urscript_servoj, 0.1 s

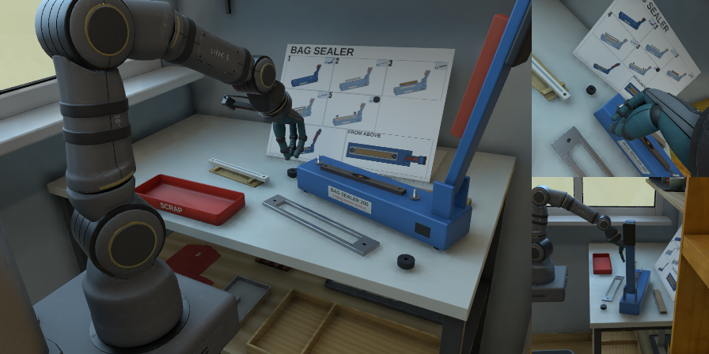R joints 21 -3 15 121 -2 24 4, 476 -34 113, 0 0 -100, 99 -15 0, 4, tips 13 31 104, 18 48 105, 4 48 105. Torso joints 436. Base. Camera -280 -479 484, 75 50 -43, 53 -85 -7
servoj([0.3681, -0.0452, 0.2612, 2.1167, -0.0315, 0.4224, 0.0687])
rq_move(241)
set_thumb([0.013, 0.031, 0.104])
set_index([0.018, 0.048, 0.105])
set_middle([0.004, 0.048, 0.105])
set_torso([0.436])
set_base([0.000, 0.000, 0.0000])

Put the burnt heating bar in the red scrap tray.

servoj([0.3865, -0.0201, 0.2330, 2.0914, 0.0087, 0.4222, -0.0027])
rq_move(184)
set_thumb([0.013, 0.019, 0.104])
set_index([0.018, 0.060, 0.105])
set_middle([0.004, 0.060, 0.105])
set_base([0.000, 0.000, -0.0002])
